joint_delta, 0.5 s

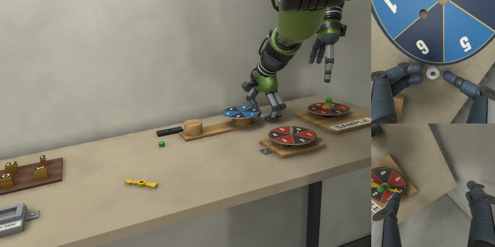R joints -1 28 64 17 -116 27, 622 -187 123, 22 0 -98, 89 -40 20, 126, tips 0 -75 146, 12 74 147, -12 74 147. L joints -25 25 45 -36 -42 -121, 612 21 1, 1 0 -100, 98 21 1, 34, tips 0 26 130, 12 -25 130, -12 -25 130. Torso joints 805. Camera -224 502 352, 90 -25 -35, -30 -95 -9

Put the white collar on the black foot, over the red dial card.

R500502496500501499500 L500508477488513515501t500501500i500501500m500501500
